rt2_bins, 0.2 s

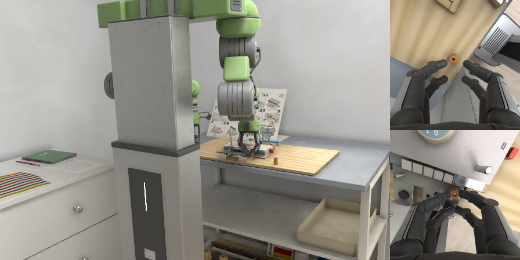R 428 -49 45, 0 0 -100, 34 -94 0, 11, tips 17 -14 146, 18 14 145, -18 5 145, -18 -5 145. L 391 222 63, 0 0 -100, -87 -50 0, 29, tips 18 23 147, 18 -22 147, -18 -22 146, -18 22 147. Base. Camera -973 -782 485, 79 58 -21, 58 -81 -5

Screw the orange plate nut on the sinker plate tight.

0 128 129 128 128 128 108 255 128 132 125 128 123 124 128 123 123 128 133 123 128 128 128 128 128 128 195 128 128 128 128 128 128 128 128 128 128 128 128 128 128 128
